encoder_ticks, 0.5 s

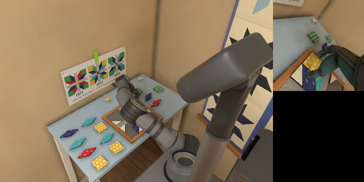R joints -30 58 -64 82 24 55 63, 547 -163 866, 0 10 -100, 4 -99 -10, 59, tips 13 3 105, 18 75 106, 3 74 105. Torso joints 489. Base. Camera -133 481 1691, 55 -55 -63, -70 -71 1
1706,2709,1325,2976,2320,2670,2762,59,13,3,105,18,75,106,3,74,105,489,0,0,2048

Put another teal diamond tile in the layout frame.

1468,2617,1316,3134,2257,2562,2715,51,13,7,105,18,71,106,3,71,105,489,0,0,2048
